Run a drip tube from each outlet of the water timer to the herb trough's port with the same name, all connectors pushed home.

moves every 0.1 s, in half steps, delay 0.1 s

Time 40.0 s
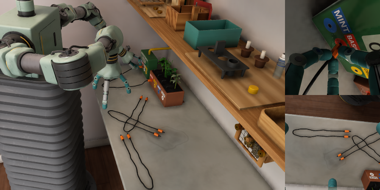C534 R477652478500600500512500599142t500418647i571541647m429541647e459589410 L509727681569569521566428521011t500519646i508495644m489495645e428629658

L516496503511500467500i490507494m512506494
L516498503513500459500
L518500501514500455500i489506494m511506494
L522494504511500463500
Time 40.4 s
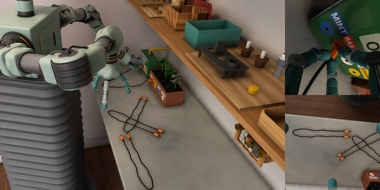C534 R477653478500600500512500599142t500418647i571541647m429541647e459589410 L509727681579557524554418517012t500519646i509493644m490493645e428633657

L528490504506500474500
hold
L528486506503500490500
hold
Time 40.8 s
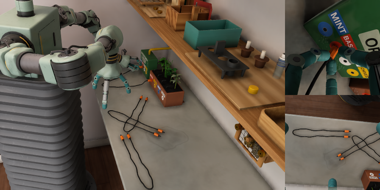C534 R477652478500600500512500599142t500418647i571541647m429541647e459589410 L509727681586544526542410513014t500519646i509491644m490491644e428639656

hold
hold
L528482506
L528476506
hold
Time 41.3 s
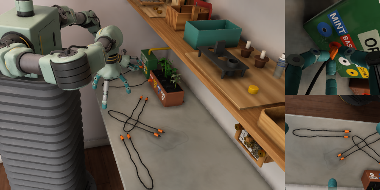C534 R477652478500600500512500599142t500418647i571541647m429541647e459589410 L509727681586543526541410513015t500519646i509490644m490491644e428639656

hold
L524484504
hold
hold
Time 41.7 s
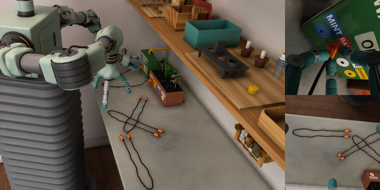C534 R477653478500600500512500599142t500418647i571541647m429541647e459589410 L510726682586543526541410513015t500519646i509490645m489491645e428638656

L518490503
L510496501
L500502498
L490506495
L490502495
